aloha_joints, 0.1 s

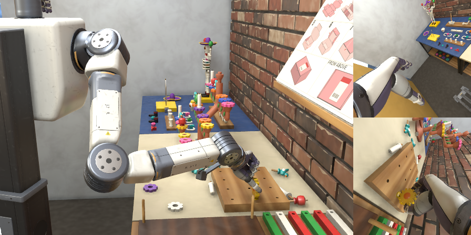R joints -44 11 62 110 72 -47 -92, 187 -631 78, 21 -62 -76, 95 32 0, 31, tips 15 14 125, 15 77 125, 6 44 74, -10 40 66, -21 39 60. L joints 120 54 -78 92 86 -97 37, 549 299 587, 0 0 -100, -100 0 0, 96, tips 15 12 123, 21 -106 124, 4 -106 125, -13 -107 122, -28 -104 102. Torso joints 760. Base. Camera -920 -696 601, 93 26 -28, 27 -96 -1
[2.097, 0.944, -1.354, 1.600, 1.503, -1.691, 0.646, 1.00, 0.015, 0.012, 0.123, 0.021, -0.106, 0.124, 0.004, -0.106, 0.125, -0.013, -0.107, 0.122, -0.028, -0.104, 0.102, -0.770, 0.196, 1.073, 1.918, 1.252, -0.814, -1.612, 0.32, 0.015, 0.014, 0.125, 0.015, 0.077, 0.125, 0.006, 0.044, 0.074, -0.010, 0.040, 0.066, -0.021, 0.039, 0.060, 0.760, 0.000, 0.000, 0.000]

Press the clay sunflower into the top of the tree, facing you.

[2.097, 0.945, -1.354, 1.600, 1.503, -1.691, 0.646, 1.00, 0.015, 0.012, 0.123, 0.021, -0.106, 0.124, 0.004, -0.106, 0.125, -0.013, -0.107, 0.122, -0.028, -0.104, 0.102, -0.779, 0.198, 1.085, 1.955, 1.234, -0.824, -1.575, 0.16, 0.016, 0.028, 0.123, 0.017, 0.061, 0.123, 0.006, 0.044, 0.071, -0.010, 0.040, 0.063, -0.021, 0.039, 0.058, 0.760, 0.000, 0.000, 0.000]
